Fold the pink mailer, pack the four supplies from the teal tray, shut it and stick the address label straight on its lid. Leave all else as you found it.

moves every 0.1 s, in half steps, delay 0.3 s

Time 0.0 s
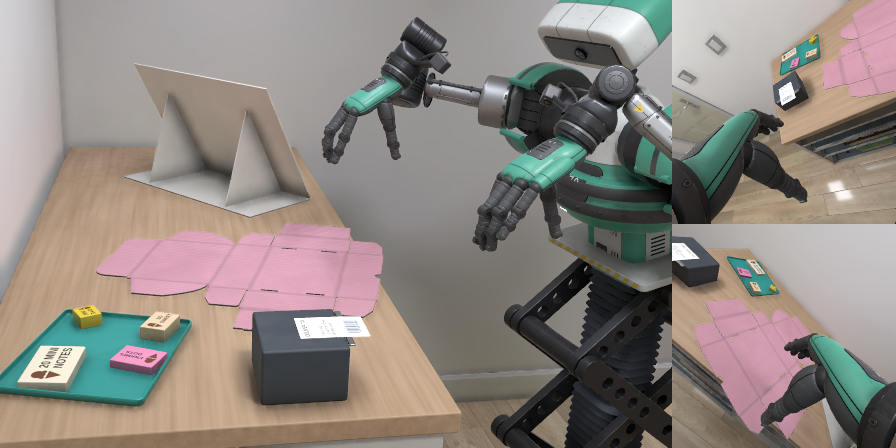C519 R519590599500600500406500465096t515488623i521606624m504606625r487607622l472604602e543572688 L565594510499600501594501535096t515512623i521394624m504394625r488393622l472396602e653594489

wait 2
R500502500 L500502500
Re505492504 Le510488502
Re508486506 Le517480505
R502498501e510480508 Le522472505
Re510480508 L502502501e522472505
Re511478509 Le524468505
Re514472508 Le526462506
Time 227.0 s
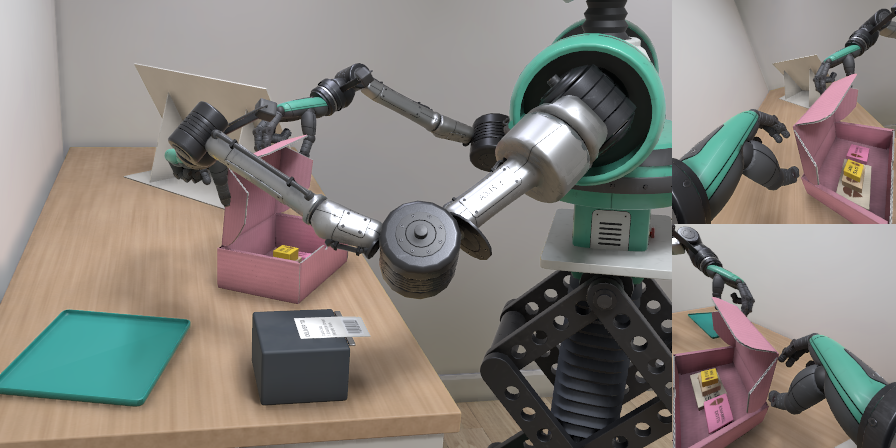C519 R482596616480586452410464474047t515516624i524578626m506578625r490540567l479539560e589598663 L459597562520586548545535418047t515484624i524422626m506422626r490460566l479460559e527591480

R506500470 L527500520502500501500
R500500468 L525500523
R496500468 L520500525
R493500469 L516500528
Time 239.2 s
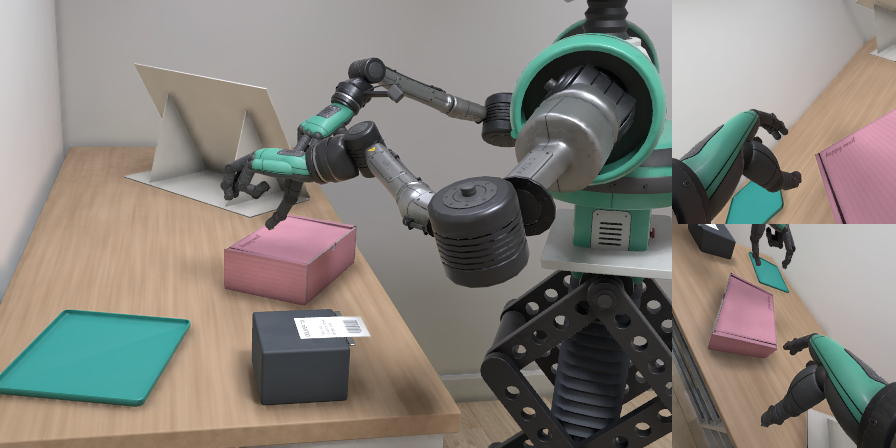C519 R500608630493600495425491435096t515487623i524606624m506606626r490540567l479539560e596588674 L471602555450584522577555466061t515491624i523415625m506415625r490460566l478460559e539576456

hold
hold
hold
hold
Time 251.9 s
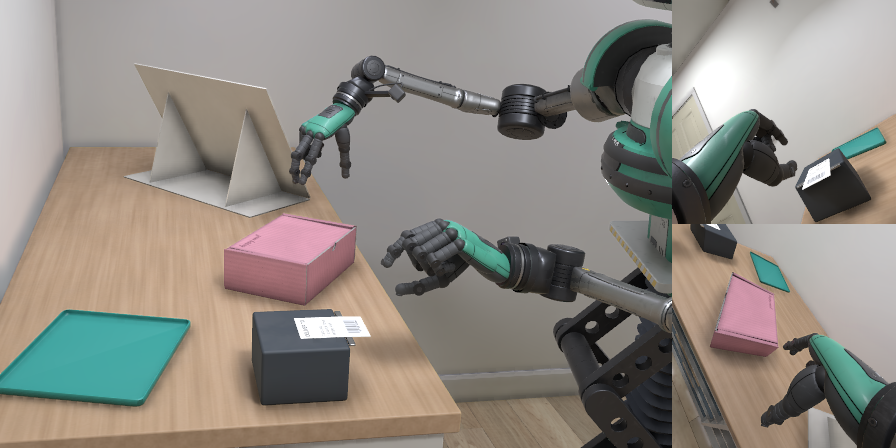C519 R501608631493600494425491434096t515487623i524606624m506606626r490540567l479539560e601581661 L524604497413547485546588508014t515474624i516433625m506457574r490460566l479461559e614590429

hold
L501500498
L501500498
hold
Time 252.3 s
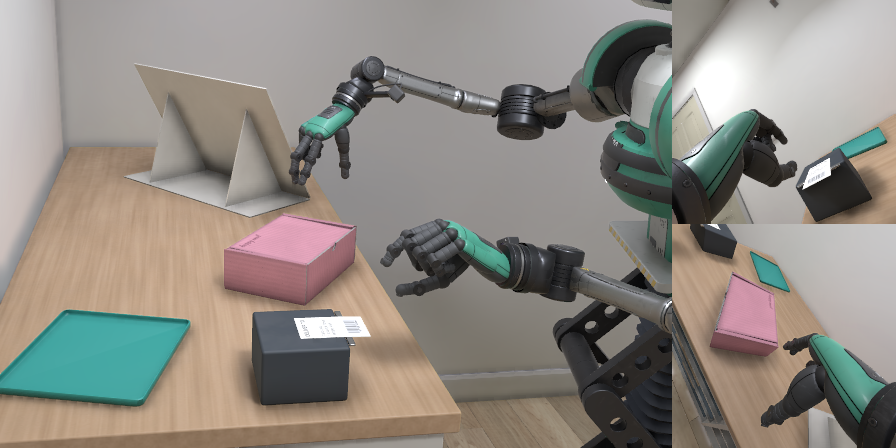C519 R501608631493600494425491434096t515487623i524606624m506606626r490540567l479539560e601581661 L524604497413547484546588508017t515476624i516431625m506457575r490460566l479461560e614590429

hold
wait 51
L498540499
L496576498
L494586498
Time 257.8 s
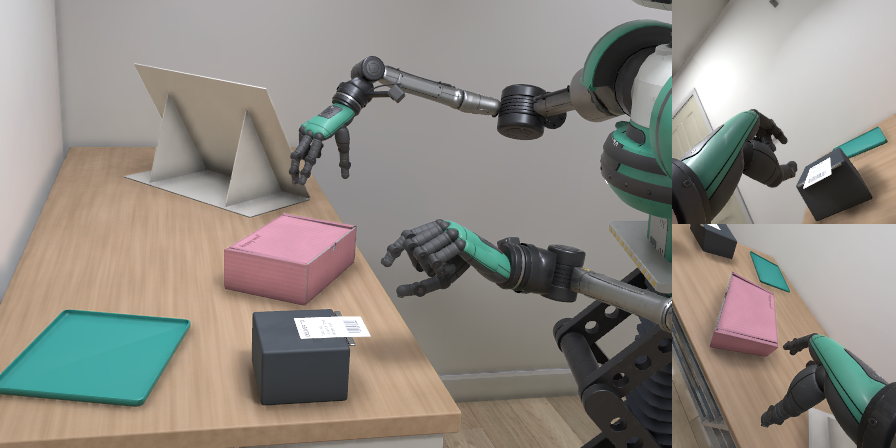C519 R501608631493600494425491434096t515487623i524606624m506606626r490540567l479539560e601581661 L524605496413547484546588508018t515476624i516430625m506457575r490460567l479461560e614589429

L491564496
L476540495
L466522495
L462508493
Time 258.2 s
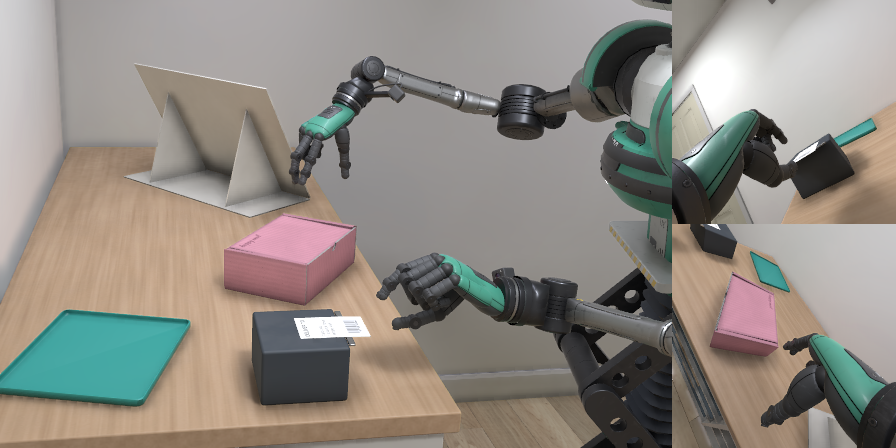C519 R501608631493600494425491434096t515487623i524606624m506606626r490540567l479539560e601581661 L523618496413547484546588508018t515476624i516430625m506457575r490460567l479461560e615594432

L466502493
L471498492
L473498493
L482500497
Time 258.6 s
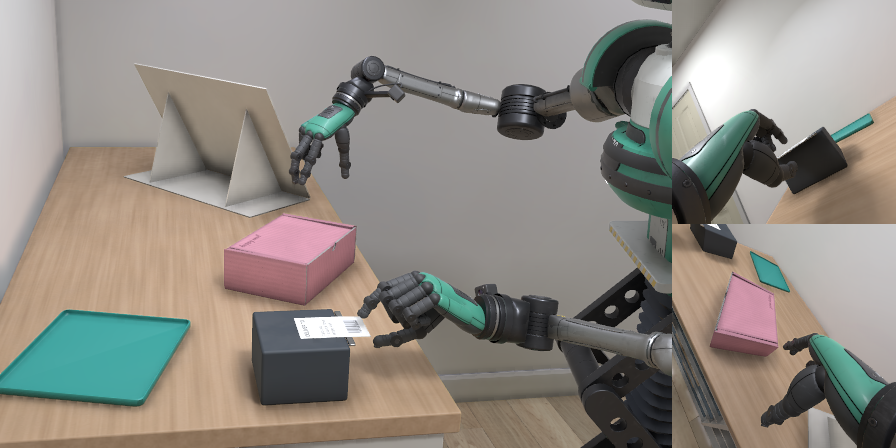C519 R501608631493600494425491434096t515487623i524606624m506606626r490540567l479539560e601581661 L517622495413547484546588508018t515476624i516430625m506457575r490460567l479461560e614597434

hold
hold
Lt500498500i499501500
Lt500496500i499503500
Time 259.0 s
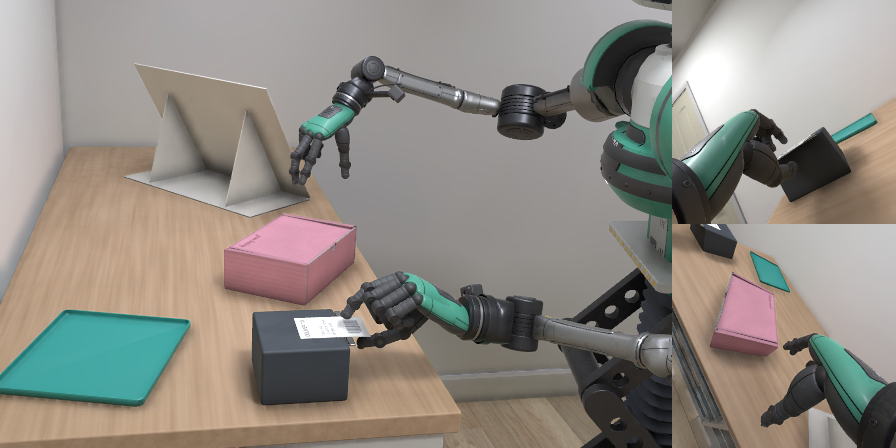C519 R501608631493600494425491434096t515487623i524606624m506606626r490540567l479539560e601581661 L512622494413547484546588508018t515476624i516430625m506457575r490460567l479461560e612598435

hold
Lt500496500i500503500
Li500504500
Lt500497500
Lt500497500i500504500
Li500504500
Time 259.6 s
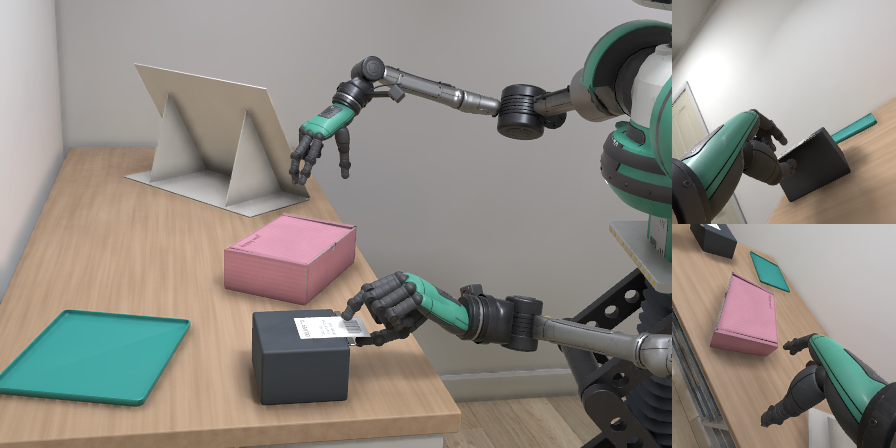C519 R501608631493600494425491434096t515487623i524606624m506606626r490540567l479539560e601581661 L512622494413547484546588508013t515472624i515432625m506457575r490460567l479461560e612598435

Lt499497500i500504500
Li500504500
Lt500497500i501504500
Lt500497500i500504500
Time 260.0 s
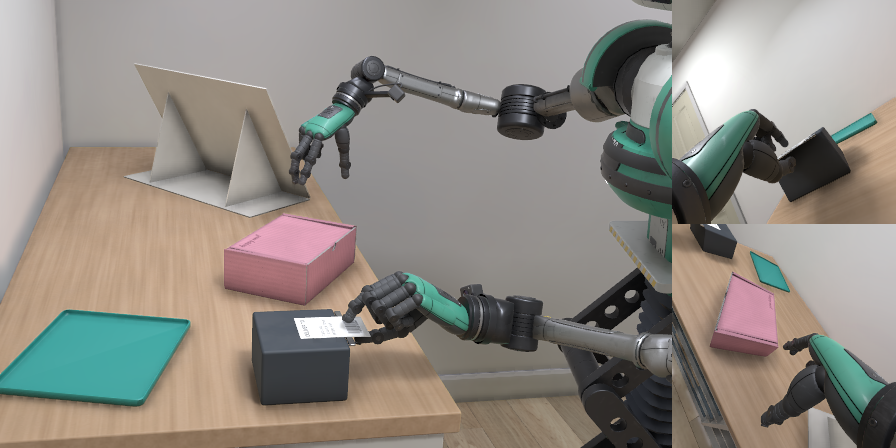C519 R501608631493600494425491434096t515487623i524606624m506606626r490540567l479539560e601581661 L512622494413547484546588508007t515469624i515436625m506457575r490460567l479461560e612598435

Lt500497500i500504500
Lt500497500i500504500
Lt500497500i500504500
Lt500497500i500504500
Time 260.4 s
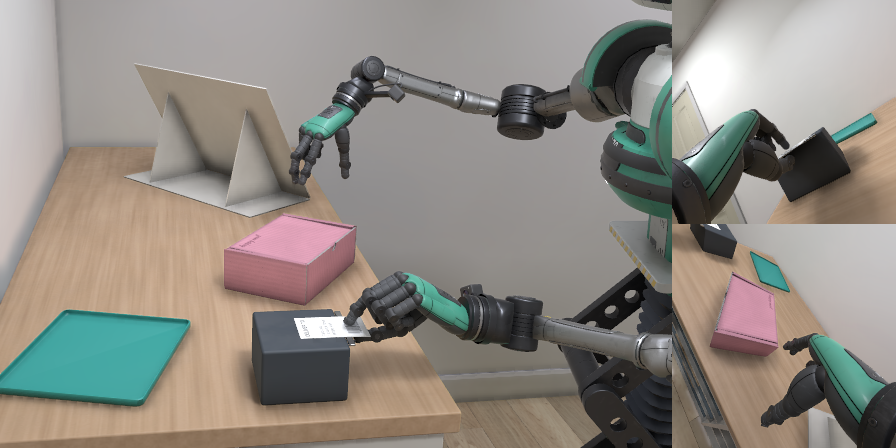C519 R501608631493600494425491434096t515487623i524606624m506606626r490540567l479539560e601581661 L512622494413547484546588508002t515466624i516441625m506457575r490460567l479461560e612598435

Lt500497500i501505500
Lt500496500i500500499
Lt500499500i500504499m500500499r500500499
Lt500495498i501508497m500500498r500500498l500499499
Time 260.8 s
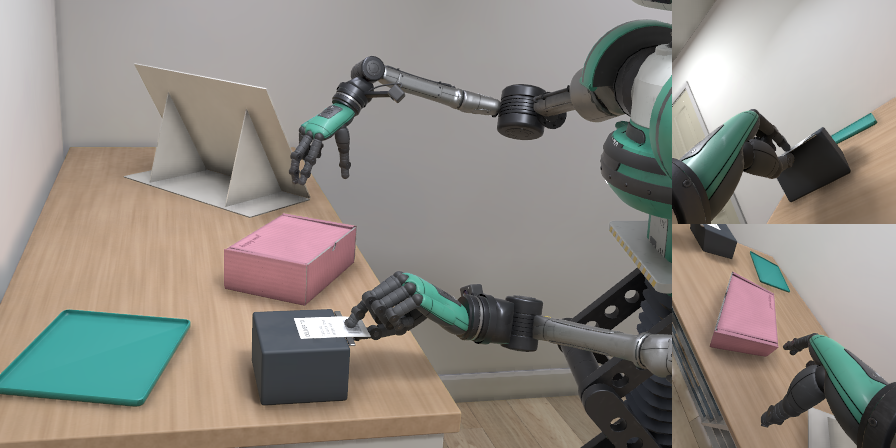C519 R501608631493600494425491434096t515487623i524606624m506606626r490540567l479539560e601581661 L512622494413547484546588508000t515463624i516444626m506457575r490460567l479461560e612598435

L500500500t501492497i502513496m500500497r500500497l500500497
Lt501491496i502513495m500500497r500500497l501500497
Lt501491497i502513495m500500497r500500497l501500497
Lm500500497r500500497l501499497
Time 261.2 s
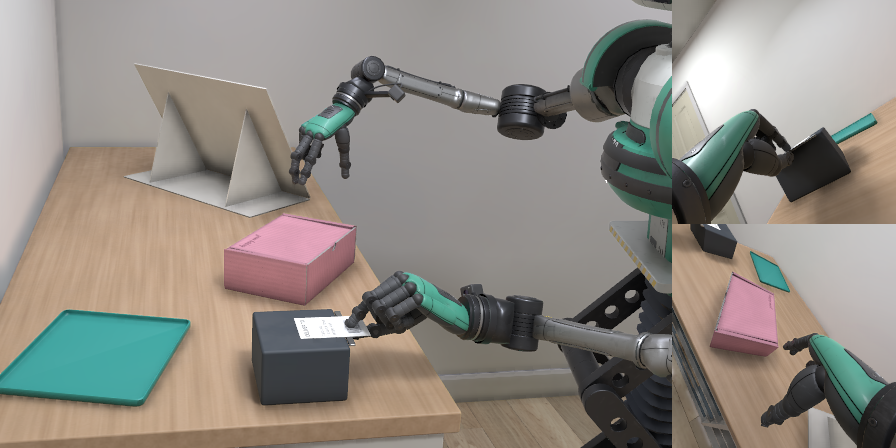C519 R501608631493600494425491434096t515487623i524606624m506606626r490540567l479539560e601581661 L512622494413547484546588508000t515461624i516445626m506457574r490460566l479461559e612598435

Lt501492498m500500497r500500497
Lm500500497r500500497l500500498
Lm500500497r500500497l500500498
hold
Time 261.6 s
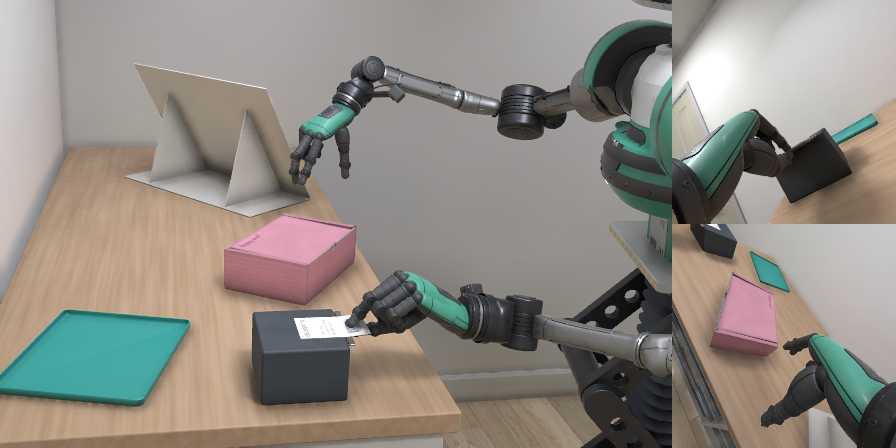C519 R501608631493600494425491434096t515487623i524606624m506606626r490540567l479539560e601581661 L512622494413546484546589508000t515459623i516447626m506457570r490460562l479461556e612598435

Lm500500497r500499498l500499498
hold
L500500500
L500488500t501495498i502510496m500499498r499499499l500499499
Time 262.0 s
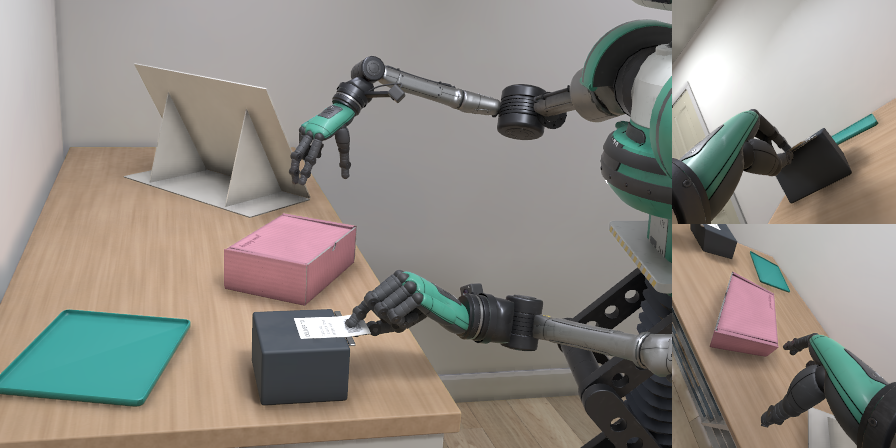C519 R501608631493600494425491434096t515487623i524606624m506606626r490540567l479539560e601581661 L512622494413546484546589508000t515459624i516447626m506457567r490460559l479460553e612598435

L499474497t501496498i502509497
L500464500i501508497r500499499e492482488
L506456502t500497499i501507498r500498500
L513444505i501506498m500500501l500500501
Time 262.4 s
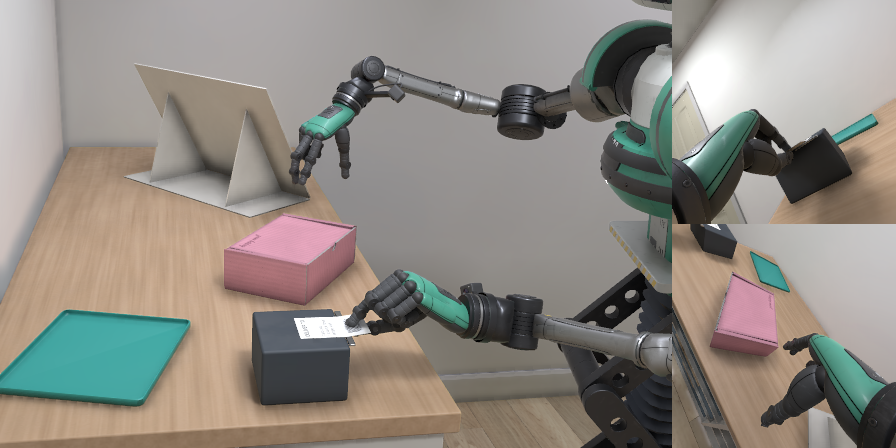C519 R501608631493600494425491434096t515487623i524606624m506606626r490540567l479539560e601581661 L512621494413547484546588508000t515459624i516447625m506456564r490459557l479459552e612598435

L520432504
L524426504i500505498m500500502r500500501
L522432505i500505498
L514458503l501501501
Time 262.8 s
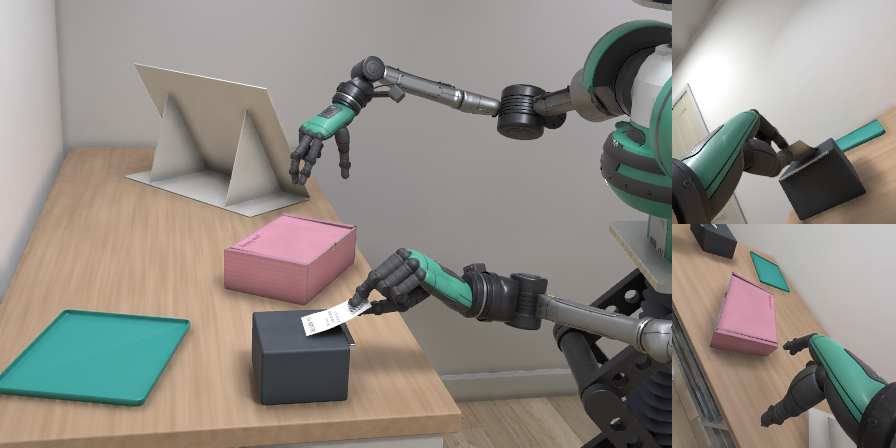C519 R501608631493600494425491434096t515487623i524606624m506606626r490540567l479539560e601581661 L513612494413547484546588508000t515460623i517448625m506455563r490458557l478459551e611594432

hold
L500498500t501497499
Lm500500501
hold
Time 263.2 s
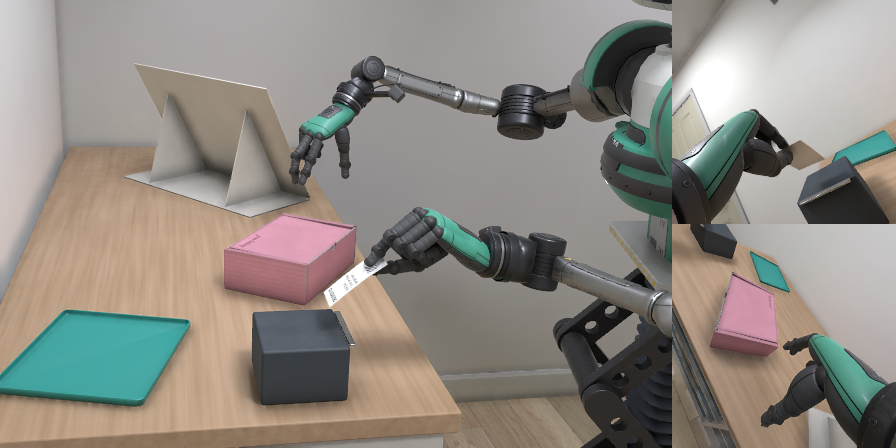C519 R501608631493600494425491434096t515487623i524606624m506606626r490540567l479539560e601581661 L517600495413547484546588508000t515460623i517448625m506455565r490458558l478459552e611589429

hold
hold
hold
hold
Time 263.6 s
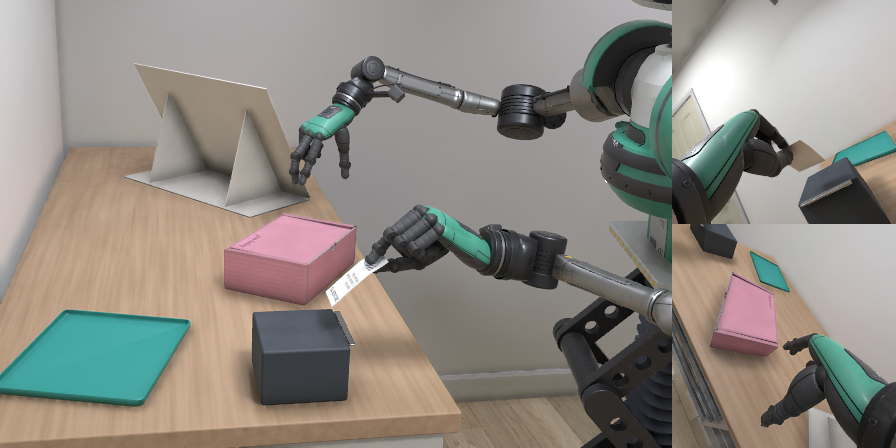C519 R501608631493600494425491434096t515487623i524606624m506606626r490540567l479539560e601581661 L517600495413547484546588508000t515460623i517448625m506456566r490458558l479460553e611589429

hold
L500498500
Rt501500500
Rt516509503i500507497m500504499r500500501
Rt547538498i501518491m500513497r500500516l500499504
Rt560569480i502531480m499533489r497527548l496507528 L500500500
Rt541589460i502530477m499534486r491578546l488539544
Rt499584454m498531481r493598517l479576525
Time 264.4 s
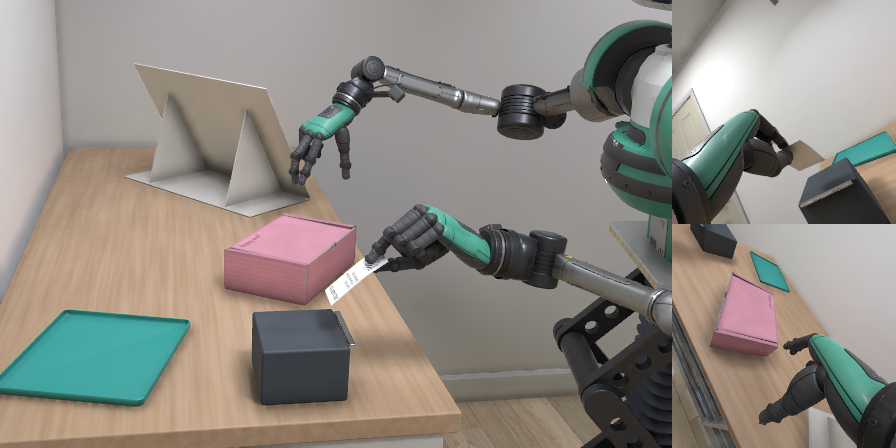C519 R501608631493600494425491434096t523491624i524609623m506608625r490540567l479539560e601581661 L517599495413547484546588508000t515460623i517448625m506455566r490458558l479460553e611589429

Rt479554468m499516487r496576488l482572502
Rt478525486m499509491r500534482l494548482
Ri501504496m500504496r500511491l500513491
R501502498502496501500t495503499r500506494l501507493 L497500507502502501500
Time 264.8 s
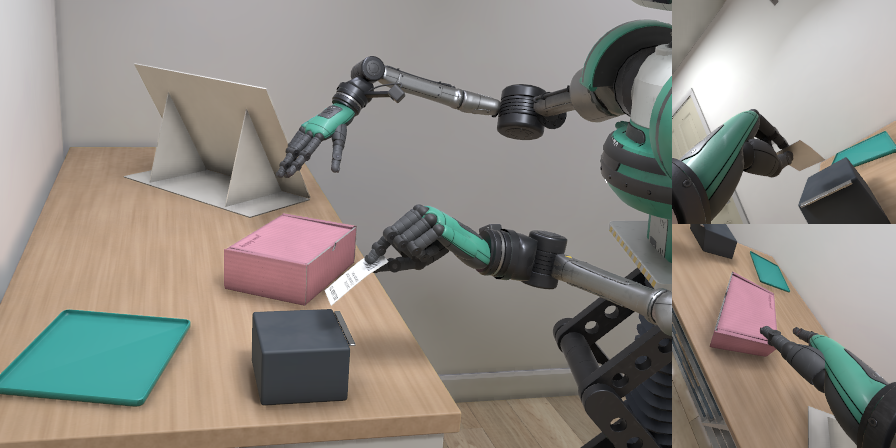C519 R501608631493600494425491434039t573589582i526639603m505647608r482622614l462592604e601581661 L517599495413547484546588508000t515460623i517448625m506455566r490458558l479460553e611589429

R505516483507480503500r500504495 L482502549504510500500
R509530467516462504500i500503496r500503497 L466504594506518500500e465566553
R509538456521452506500i500502497 L457506621507524503500e452576571
R507536457521454506500t501500500i500501498 L454506628509526504500e449566576
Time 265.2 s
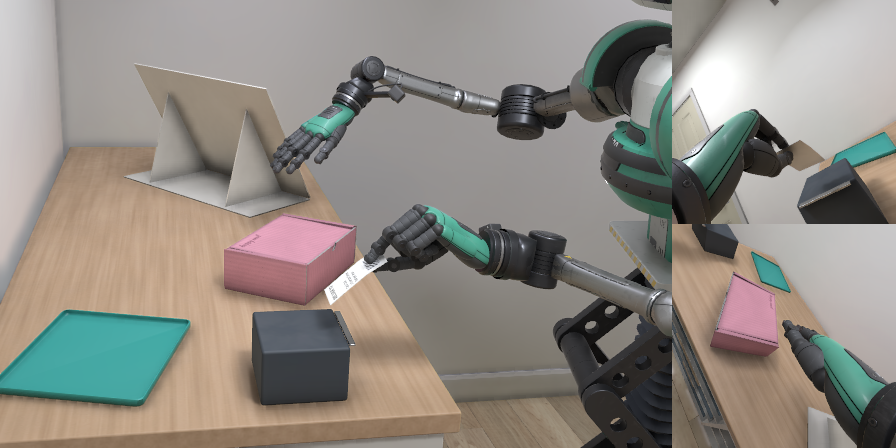C519 R501609631493600495426491433030t557603575i527642599m504654602r482643599l460621588e601581661 L516600496413547485546588508000t515460623i517448625m506455566r490458558l479460553e611589430

R505524472514470503500i500499500 L454506628510526502500e450556579
R501506487i500499501 L455504626509526504500e448542580
R501498498500498500500 L457506625509528504500e448534580
Rt499500500 L457506627509528504500e448526580
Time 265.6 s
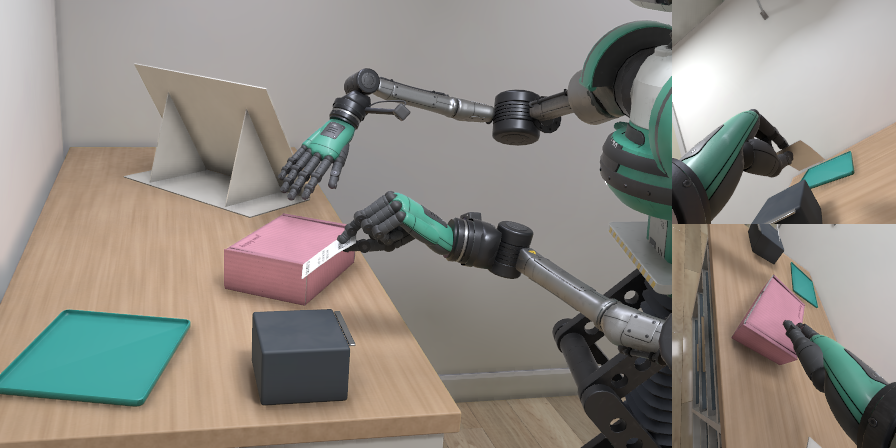C519 R502616623488599506450500413030t556604574i527644596m504654602r482645597l460623585e598583659 L508601520411546502546589506000t515460623i517448625m506455566r490458558l479460553e603603442

L455506626510526502500e449516583
L454504624508526501500e448508585
L458506619507526503500e451502582
R502502501 L465512611507524503500e459500578
